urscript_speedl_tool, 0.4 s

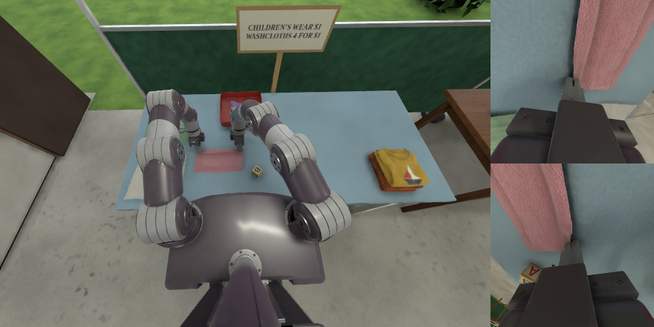R -30 821 471, 1 96 -26, -3 26 96, 2. L -255 822 461, 1 96 -27, 2 -27 -96, 2. Base. Camera 843, 0 91 42, 100 0 0

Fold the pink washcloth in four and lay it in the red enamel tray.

speedl(in_tool([0.002, -0.024, 0.002, 0.00, 0.00, 0.00]), a=5) # right
rq_move(185) # right
speedl(in_tool([-0.002, 0.024, 0.002, 0.00, 0.00, 0.00]), a=5) # left
rq_move(186) # left
set_base([0.000, 0.000, 0.000])
